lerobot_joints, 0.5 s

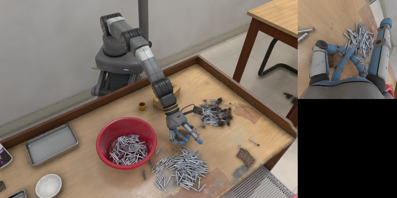R joints -38 71 39 11 27 67, 555 448 29, 49 50 -71, 77 -62 10, 20, tips 0 -17 111, 88 0 115, 0 16 111, 12 0 111. Torso joints 22. Camera 1070 422 797, -67 -15 -72, -21 98 -1
{"j1.pos": -38.3, "j2.pos": 70.7, "j3.pos": 38.6, "j4.pos": 10.8, "j5.pos": 26.6, "j6.pos": 67.1, "grip.pos": 16, "thumb_x.pos": 0.0, "thumb_y.pos": -16.5, "thumb_z.pos": 111.4, "index_x.pos": 88.0, "index_y.pos": 0.0, "index_z.pos": 115.5, "middle_x.pos": 0.0, "middle_y.pos": 16.5, "middle_z.pos": 111.5, "ring_x.pos": 12.3, "ring_y.pos": 0.0, "ring_z.pos": 110.9, "t1.pos": 21.7}

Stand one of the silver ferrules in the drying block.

{"j1.pos": -38.6, "j2.pos": 73.0, "j3.pos": 35.0, "j4.pos": 9.2, "j5.pos": 28.1, "j6.pos": 68.5, "grip.pos": 16, "thumb_x.pos": 0.0, "thumb_y.pos": -16.6, "thumb_z.pos": 111.4, "index_x.pos": 86.0, "index_y.pos": 0.0, "index_z.pos": 116.3, "middle_x.pos": 0.0, "middle_y.pos": 16.8, "middle_z.pos": 111.7, "ring_x.pos": 14.5, "ring_y.pos": 0.0, "ring_z.pos": 106.7, "t1.pos": 21.7}
